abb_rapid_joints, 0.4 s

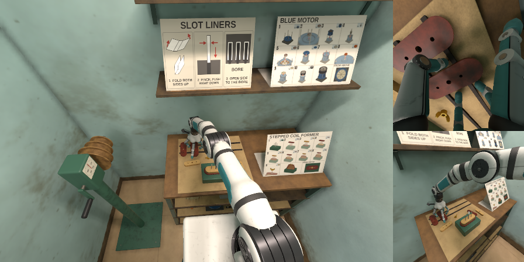R joints -11 90 36 0 54 97, 752 142 830, 0 0 -100, 8 -100 0, 75, tips 0 -45 146, 110 -35 132, 27 37 147, -26 37 146, -112 -36 129. Torso joints 860. Base. Camera 23 183 1805, 67 -5 -74, -7 -100 0
MoveAbsJ [-11.5,90.0,35.7,0.2,54.2,96.9], vmax, fine, tool0;
g_MoveTo 74.7;
Set_thumb [0.0,-45.5,146.3];
Set_index [110.0,-35.5,131.8];
Set_middle [26.8,36.6,146.9];
Set_ring [-26.3,36.7,146.4];
Set_little [-112.3,-36.3,129.5];
Set_torso [860.0];
Set_base [0.0,0.0,0.0];

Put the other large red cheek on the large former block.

MoveAbsJ [-11.5,90.4,35.3,0.2,54.0,96.9], vmax, fine, tool0;
g_MoveTo 67.7;
Set_thumb [0.0,-41.7,146.3];
Set_index [112.0,-36.5,129.8];
Set_middle [22.7,31.5,146.0];
Set_ring [-24.5,33.3,146.4];
Set_little [-111.7,-36.8,130.1];
Set_base [-0.2,-0.1,0.0];
